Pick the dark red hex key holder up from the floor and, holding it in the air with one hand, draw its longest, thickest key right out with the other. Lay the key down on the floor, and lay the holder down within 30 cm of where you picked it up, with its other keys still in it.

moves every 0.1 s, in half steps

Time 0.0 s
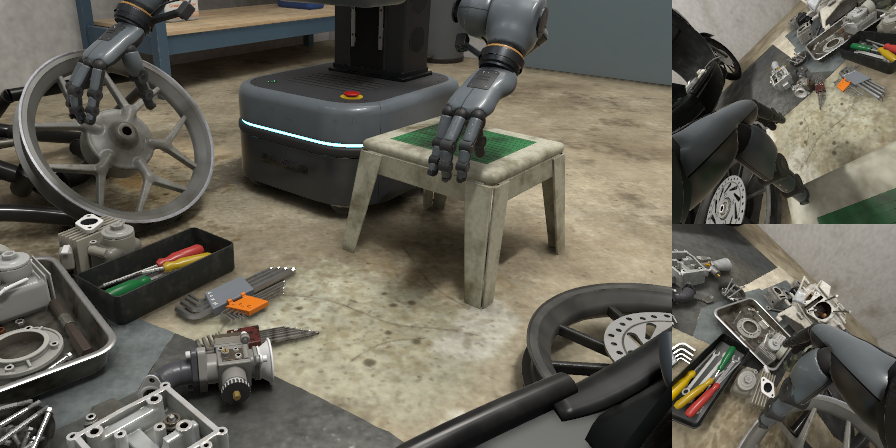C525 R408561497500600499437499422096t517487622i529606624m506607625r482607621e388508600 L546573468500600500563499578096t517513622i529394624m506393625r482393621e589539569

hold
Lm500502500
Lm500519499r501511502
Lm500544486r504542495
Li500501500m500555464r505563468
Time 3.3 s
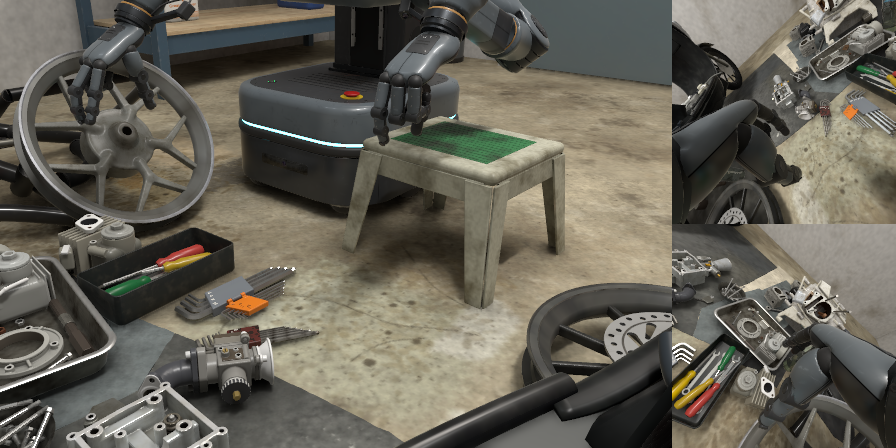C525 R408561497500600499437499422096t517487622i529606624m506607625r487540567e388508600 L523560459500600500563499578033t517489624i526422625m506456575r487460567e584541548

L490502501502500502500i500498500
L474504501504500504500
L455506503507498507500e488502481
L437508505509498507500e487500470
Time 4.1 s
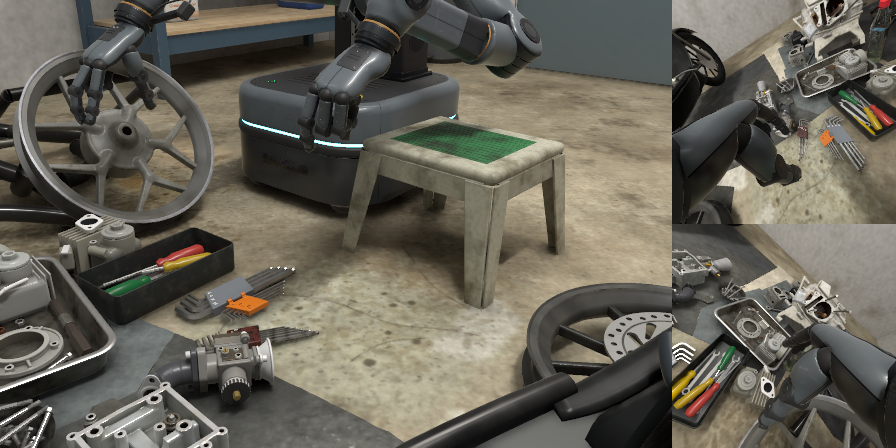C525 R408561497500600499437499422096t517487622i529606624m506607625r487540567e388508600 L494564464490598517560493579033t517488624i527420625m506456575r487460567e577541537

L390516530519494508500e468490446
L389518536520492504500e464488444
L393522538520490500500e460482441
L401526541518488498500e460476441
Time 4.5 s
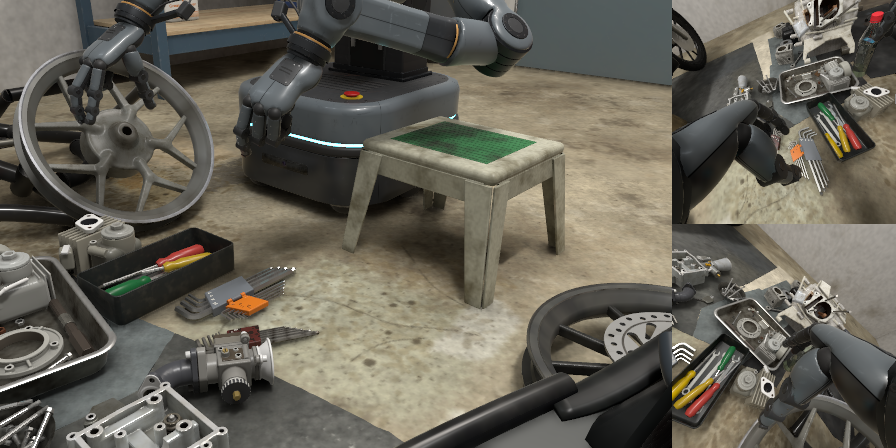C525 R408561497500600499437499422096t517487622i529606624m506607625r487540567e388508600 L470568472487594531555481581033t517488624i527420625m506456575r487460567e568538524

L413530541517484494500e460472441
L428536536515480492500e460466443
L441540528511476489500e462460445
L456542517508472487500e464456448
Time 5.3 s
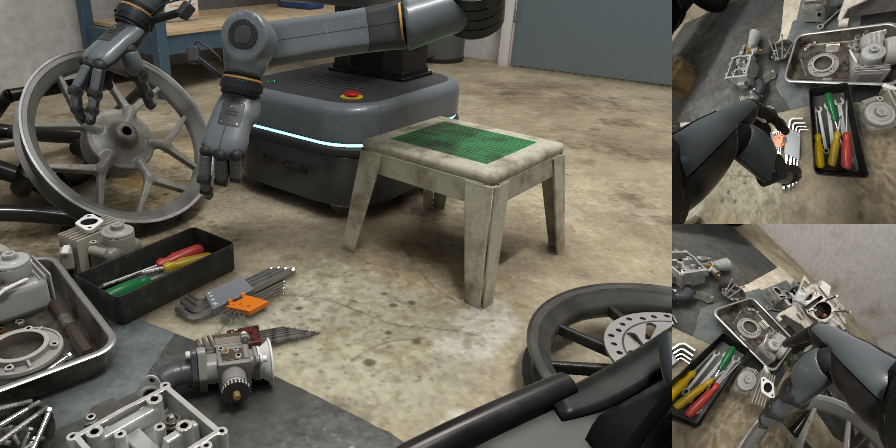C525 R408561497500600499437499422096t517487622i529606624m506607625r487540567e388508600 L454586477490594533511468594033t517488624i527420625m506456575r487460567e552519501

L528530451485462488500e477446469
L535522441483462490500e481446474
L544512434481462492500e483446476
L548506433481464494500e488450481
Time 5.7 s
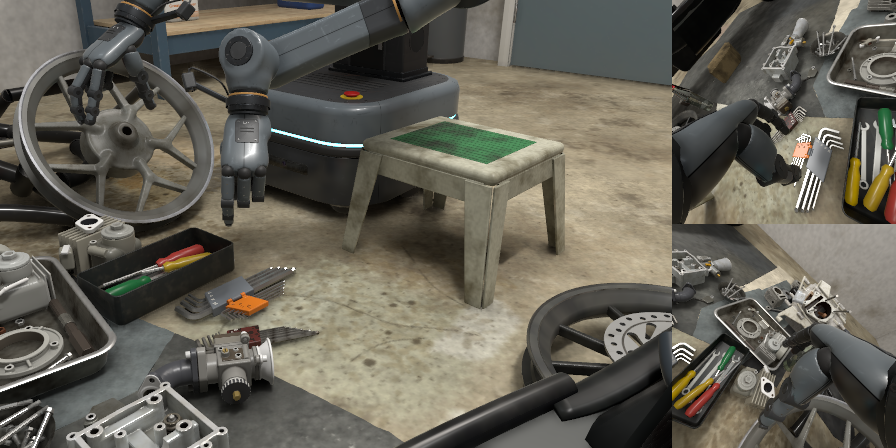C525 R408561497500600499437499422096t517487622i529606624m506607625r487540567e388508600 L461590465490598519485480597033t517488624i527420625m506456575r487460567e547507495

L548500431480466496500e490456485
L548494435480470498500e493460489
L543488440480474498500e493462491
L540488448484478500500e497472494
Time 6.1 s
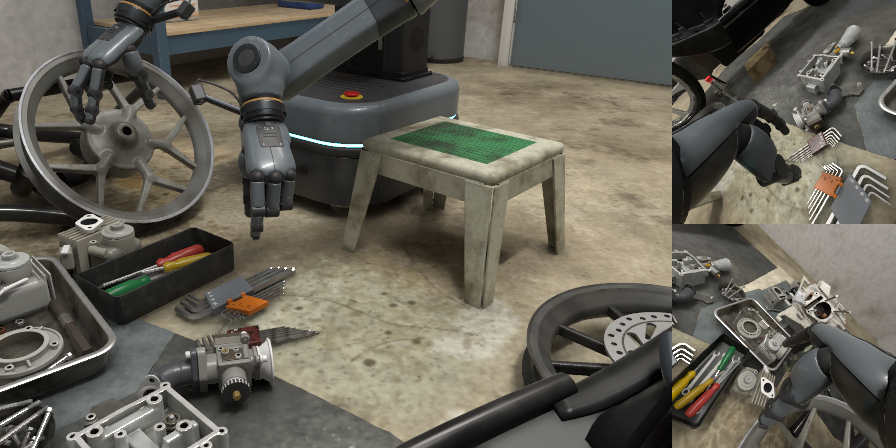C525 R408561497500600499437499422096t517487622i529606624m506607625r487540567e388508600 L472589448489599499460496592033t517488624i527420625m506456575r487460567e545498492

L533490457486482500500e498478496
L526490469490486501500e494482495
L516492480494492499500e498488498
L509496489496496500500e502498500
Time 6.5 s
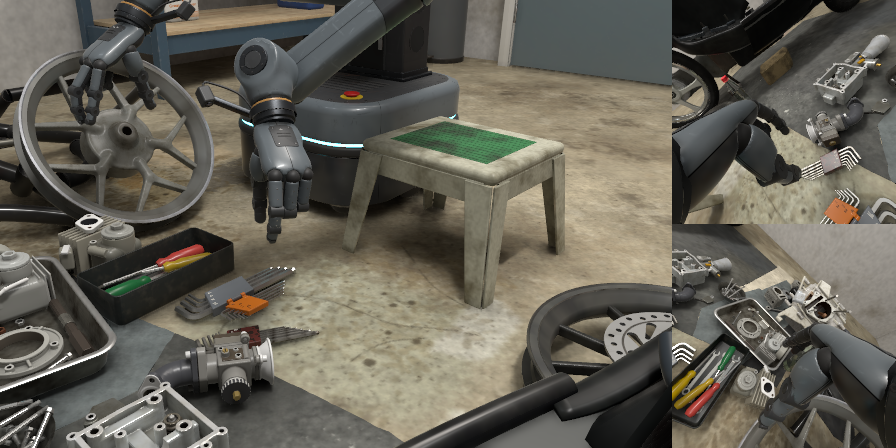C525 R408561497500600499437499422096t517487622i529606624m506607625r487540567e388508600 L477587441489599492452502588033t517488624i527420625m506456575r487460567e545494491

hold
hold
hold
L498512502
L500526502
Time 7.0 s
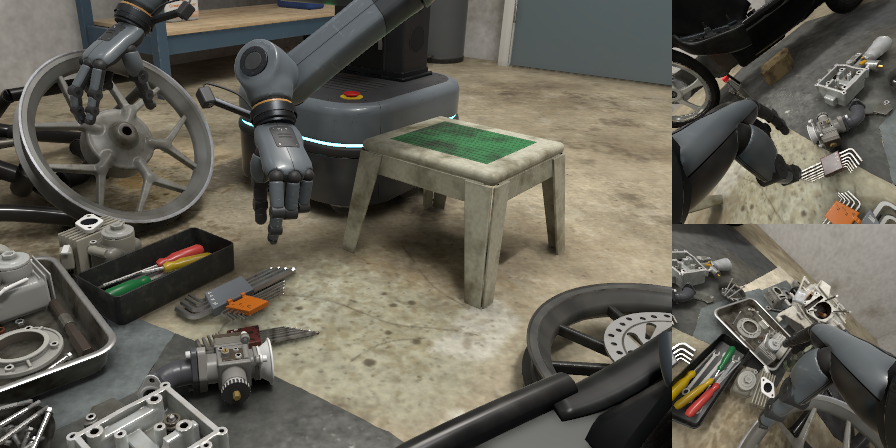C525 R408561497500600499437499422096t517487622i529606624m506607625r487540567e388508600 L477588441489599491452502588033t517488624i527420625m506456575r487460567e545495491

L500548500
L498564500e475534503
L500576502e469538505
L500576502
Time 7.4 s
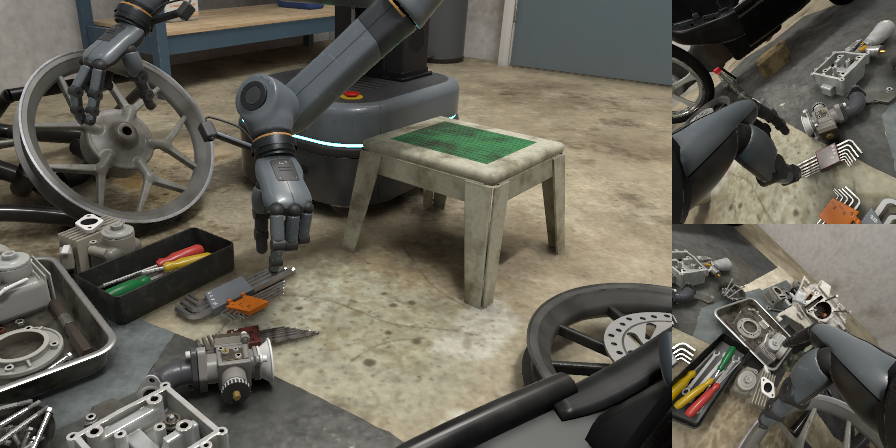C525 R408561497500600499437499422096t517487622i529606624m506607625r487540567e388508600 L477601441489599491452502588033t517488624i527420625m506456575r487460567e540502492

L500572502
L500560500500500500500
L500542500
L502524502
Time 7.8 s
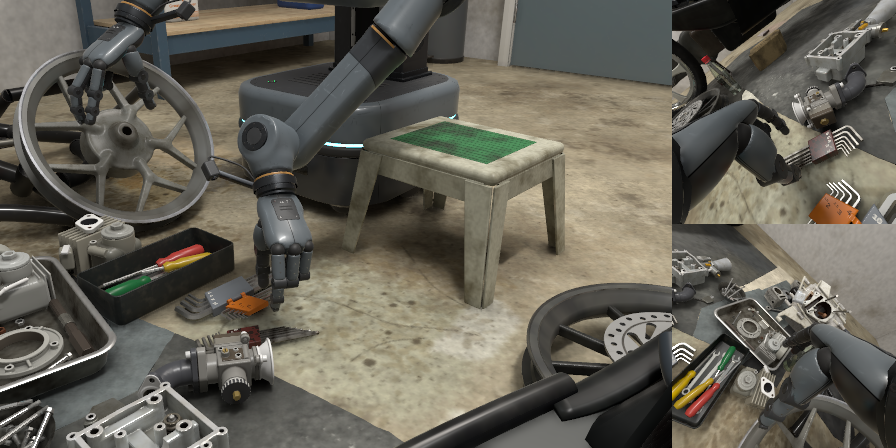C525 R408561497500600499437499422096t517487622i529606624m506607625r487540567e388508600 L477614441489599492452502588033t517488624i527420625m506456575r487460567e536511495

L500510500
hold
L500500500
hold
L500502500t500498500i500503500
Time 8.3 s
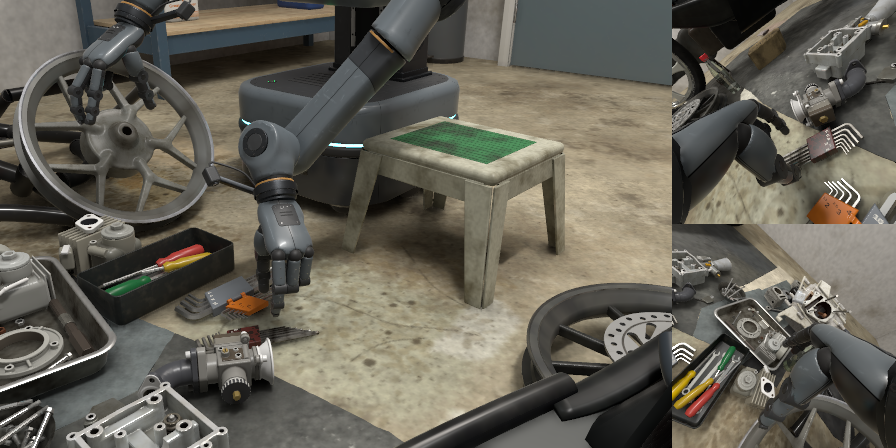C525 R408561497500600499437499422096t517487622i529606624m506607625r487540567e388508600 L477616441489599491452502588033t517488624i527420625m506456575r487460567e535512495

L500510498500498500500t500497500
L498520496t500490499i499510499m500500498r500500498
L498530496500496500500t500499500i500501500m500501500r500500499
L497536494500494500500t499500500m500500501r500500501
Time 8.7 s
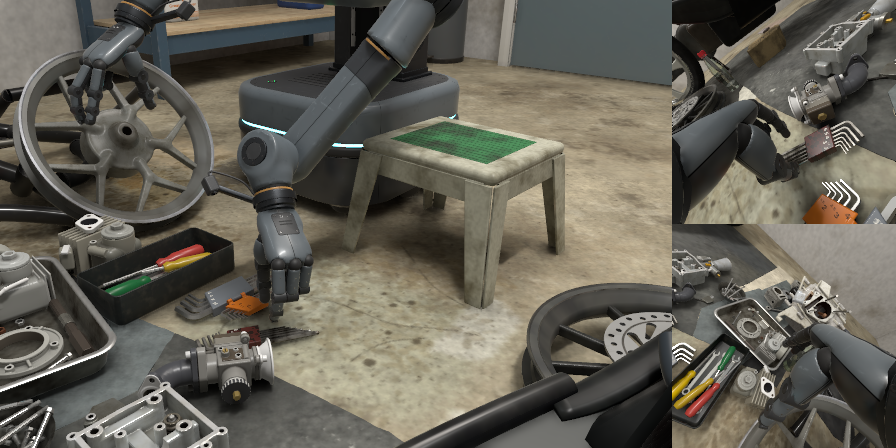C525 R408561497500600499437499422096t517487622i529606624m506607625r487540567e388508600 L477620441489599491450502587023t517481623i526427624m506456574r487460566e533516497

L497536494m500500501r500500501e470526515
L498534496500498500500t500501500e474522513
L498528498t500501500
L500522500498498500500
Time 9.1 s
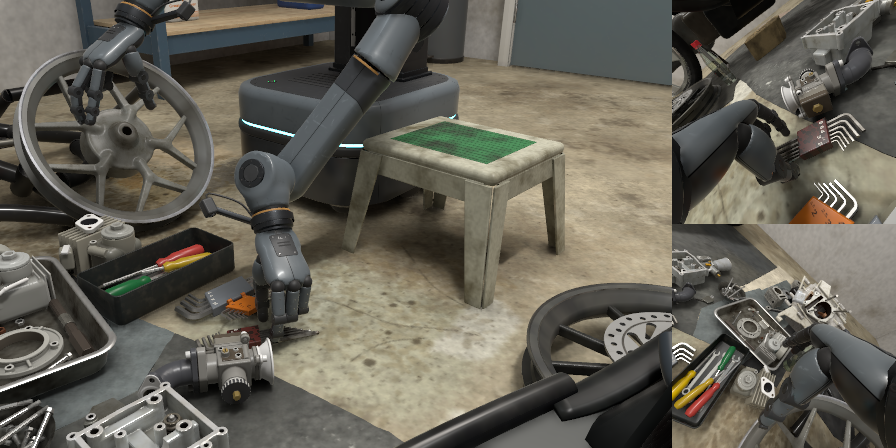C525 R408561497500600499437500422096t517487622i529606624m506607625r487540567e388508600 L477628440489599492448502586028t517484624i526423625m506456575r487460567e527521500

L500514498
L500508500500500500500
L500504500
hold
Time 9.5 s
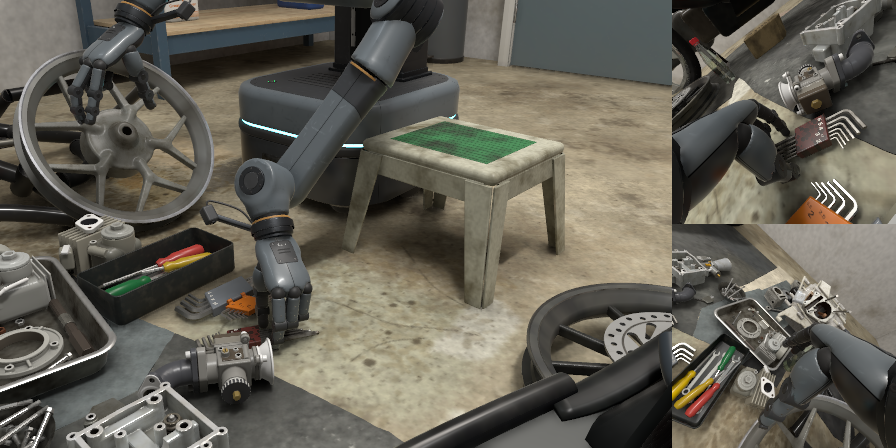C525 R408561497500600499437499422096t517487622i529606624m506607625r487540567e388508600 L477630439489599491448502585028t517484624i526423625m506456575r487460567e526523502

hold
L500502500t500497500i500503500
Lt500491500i499508500
Lt501488500i499512500
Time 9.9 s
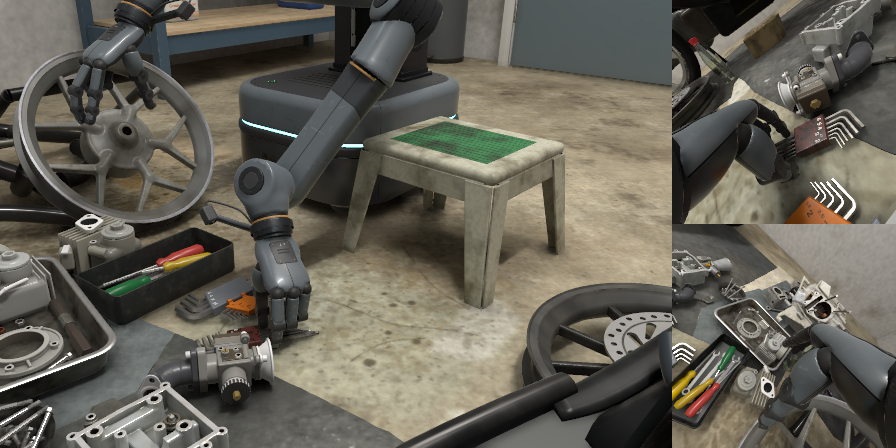C525 R408561498500600499437499422096t517487622i529606624m506607625r487540567e388508600 L476630439489599491448502585024t516482624i526427625m506456575r487460567e526523502

Lt501488500i499510500
Lt501499499i500501499m500500499
L502504500t501496498i500503498m500500497r500500497
Lt501494498i500505498
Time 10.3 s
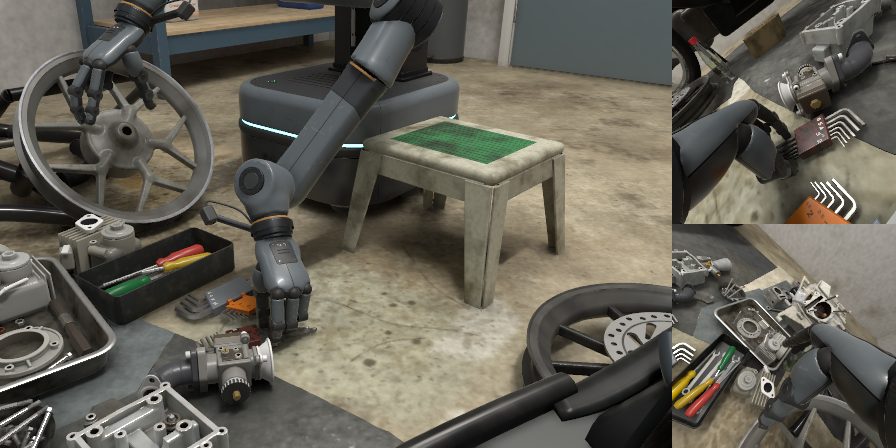C525 R408561498500600499437499422096t517487622i529606624m506607625r487540567e388508600 L476630439489599491448502585019t517479623i526431625m506456574r487460566e526523502

Lm500500497r500500497
Lt500491499i499507499m500500497r500500497
Lm500500497r500500497
Lm500500497r500500497
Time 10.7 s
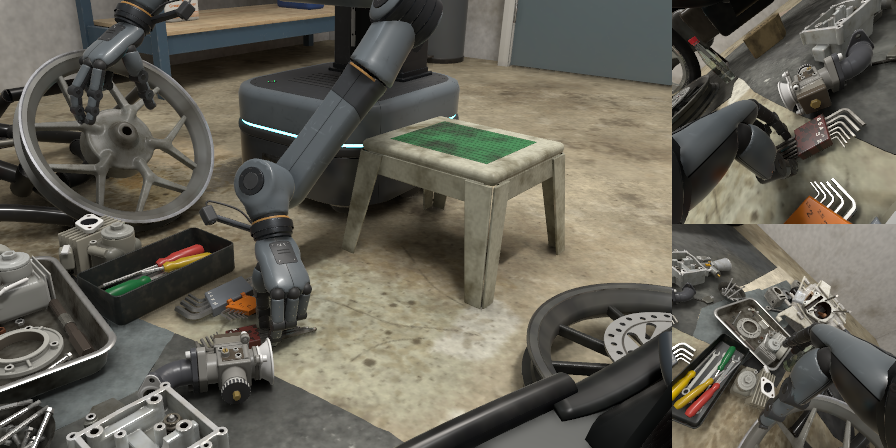C525 R408561498500600499437499422096t517487622i529606624m506607625r487540567e388508600 L476630439489599491448502585018t517478623i525432625m506456570r487460561e526523502

Lt501490498i500508498m500500497r500500497
Lm500500497
L504502500m500500497r500499497
L510500503m500500497
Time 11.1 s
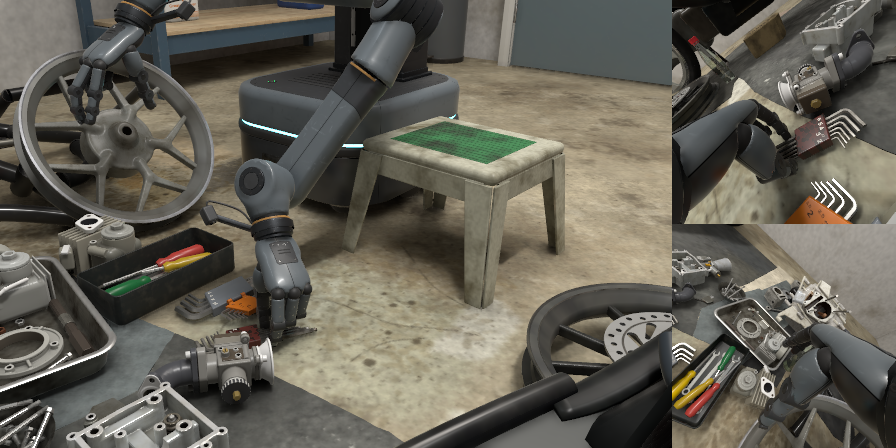C525 R408561497500600499437499422096t517487622i529606624m506607625r487540567e388508600 L477630440489599491448502585017t517477623i525432625m506456566r487459558e526523502

L521500508t500491499
L531500512m500499498r500499499
L539500512t501491499
L541500515r500499499
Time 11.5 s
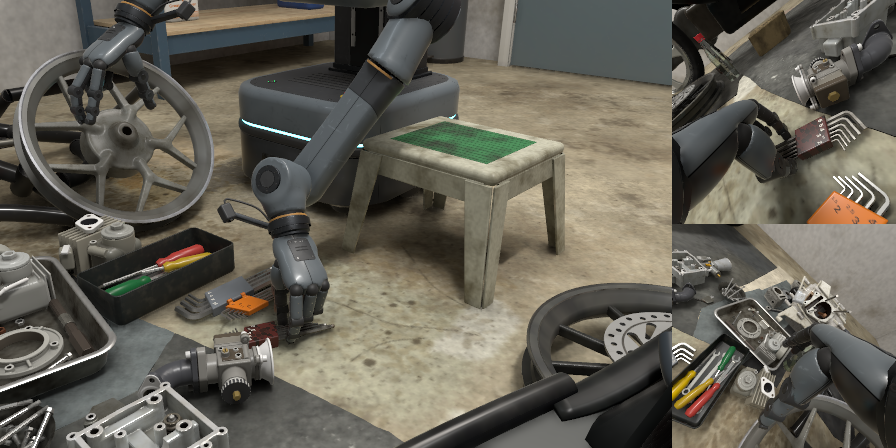C525 R408561497500600499437499422096t517487622i529606624m506607625r487540567e388508600 L483630442490599491448502585017t516477623i525432625m506455564r487458557e532521500

L541500515
L539500514e529484493
L529500509
L517500506
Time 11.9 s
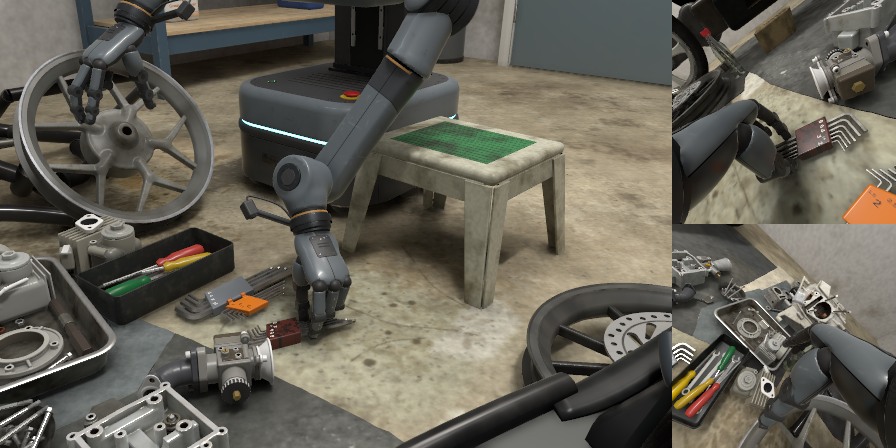C525 R408561497500600499437499422096t517487622i529606624m506607625r487540567e388508600 L491630445489599491448502585017t516477623i525432625m506455563r486458556e539518498

Li499509498
L502500500
hold
hold
L500498500t501495499i500505499
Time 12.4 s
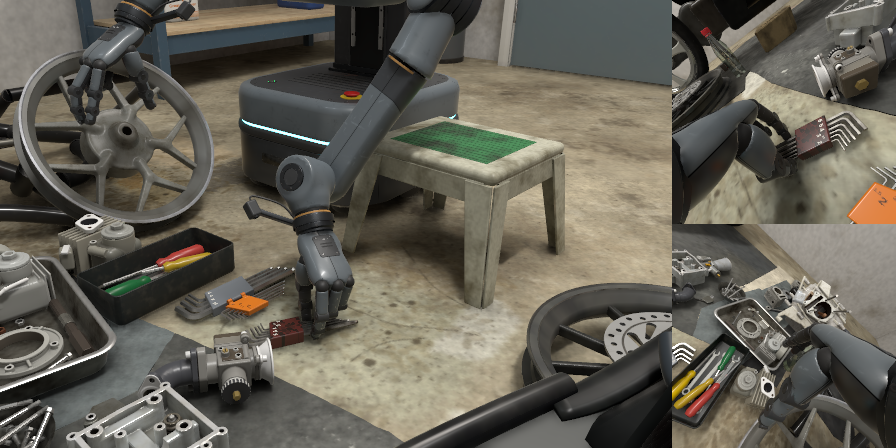C525 R408561498500600499437499422096t517487622i529606624m506607625r487540567e388508600 L492630445489599491448502585017t516477623i525432625m506455563r486458556e540518498

L500494500t500499500i500501500
L500490500t500501500i500499500
L500488500t500502500i500498500
L500488498t500502500i500498500
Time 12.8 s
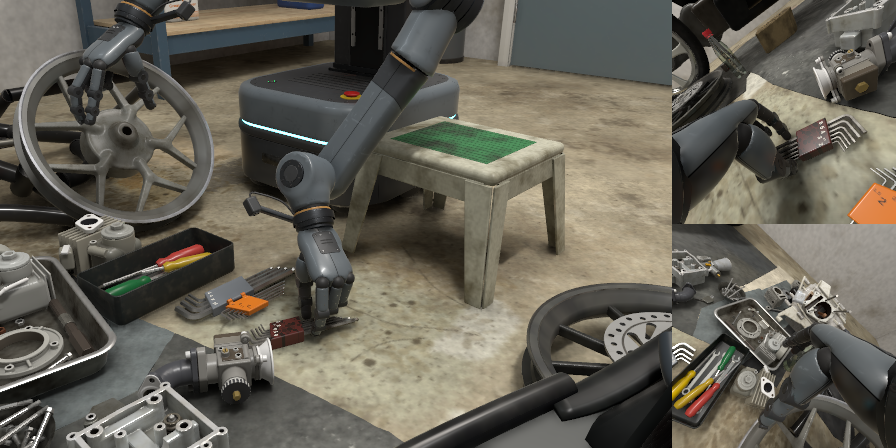C525 R408561497500600499437499422096t517487622i529606624m506607625r487540567e388508600 L492629445490599491448502585019t516478624i526431625m506455563r486458556e541517498

L500492500t501505500i501494500m500501503r500501503
L500496500t501510500i501489500m500500506r500502506
L500498500i501490500m500500506r500502508
Lm500500506
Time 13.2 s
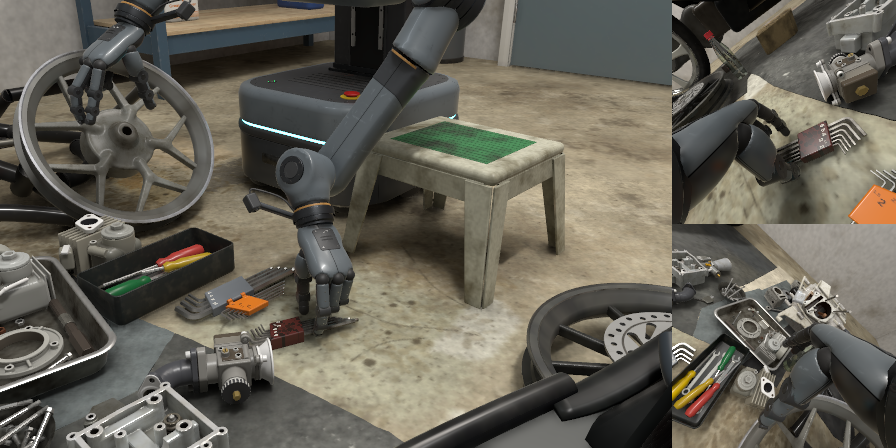C525 R408561497500600499437499422096t517487622i529606624m506607625r487540567e388508600 L492627445490599491448502585032t516487624i526421625m506455569r487460562e541516498

Lt500503500m500500505r500500504
Li500499500
Lt500503500i500496500m500500506
Lt500510501i501490501m500497522r500500501
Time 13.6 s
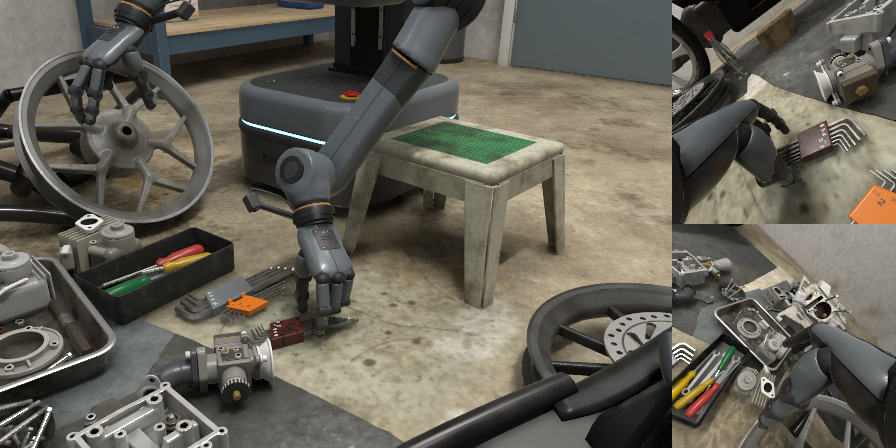C525 R408561497500600499437499422096t517487622i529606624m506607625r487540567e388508600 L492627445489599491448502585037t516490624i527418625m506456574r487460566e541516498

Lt500517500i502482500m500477543
Lt501519498i502482499m500445544
Lt501514497m500447528
Li501493498m500460508
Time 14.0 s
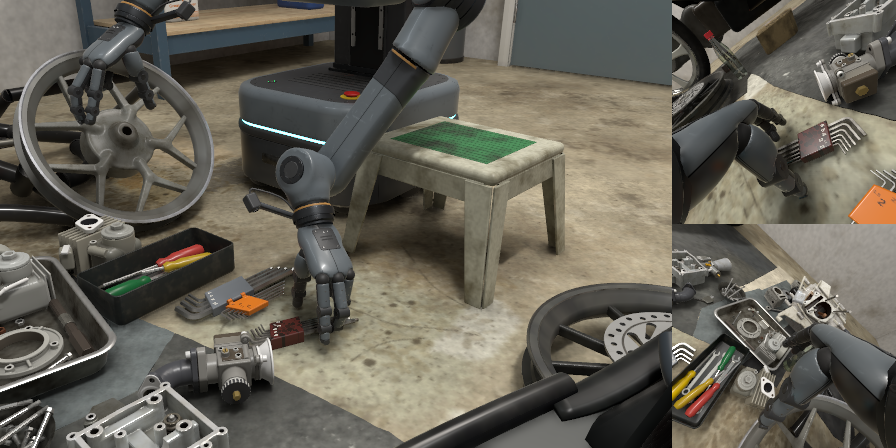C525 R408561497500600499437499422096t517487622i529606624m506607625r487540567e388508600 L492627445490599491448502585089t517509623i529397624m506411625r487460566e541516498

Lt500504499m500482500
hold
hold
L494504497500504504500t500487502i500505501m500507500
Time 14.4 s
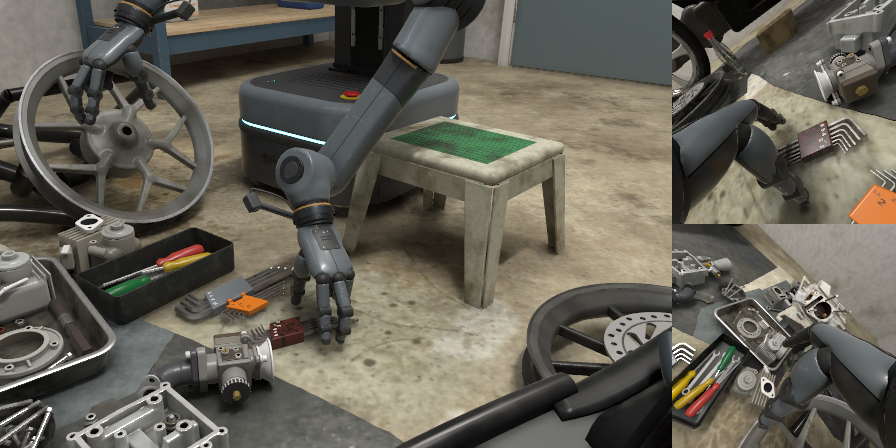C525 R408561497500600499437499422096t517487622i529606624m506607625r487540567e388508600 L492627445490599491448502585096t517513622i529396624m506394625r487460566e541516498

L487508494499508506500t500481502i499511501m500512500
L481510492499510508500i499510500m500512500
L477508489497510508500t500493500i499507499m500512500
L473508489497508506500t500496500i499507499m500506500
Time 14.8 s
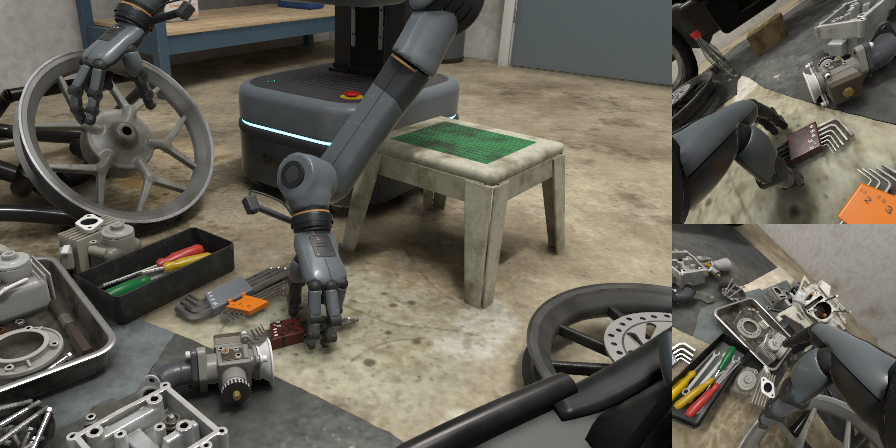C525 R408561497500600499437499422096t517487622i529606624m506607625r487540567e388508600 L488629443484598491454501589071t517495624i528408625m506407625r487460566e540518498

L473506489500506504500i500503500m500505500
L475504489i500504500m500504500
L475506489t500496500i500499500m500501500
L481506494500500502500t500492500i500502500m500503500r500500499
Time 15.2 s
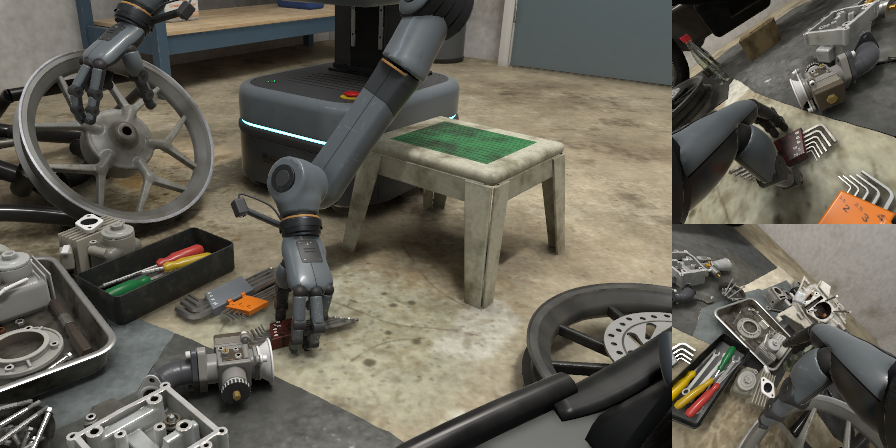C525 R408561497500600499437499422096t517487622i529606624m506607625r487540567e388508600 L483630440482598491456501590064t517493624i527412625m506413624r487460566e536520499

L486504498t500487499i500505500m500505500r500500497
L492504499
Lt500506500i500501500m500501501r500500502
Lt500511501i500498500r500500503
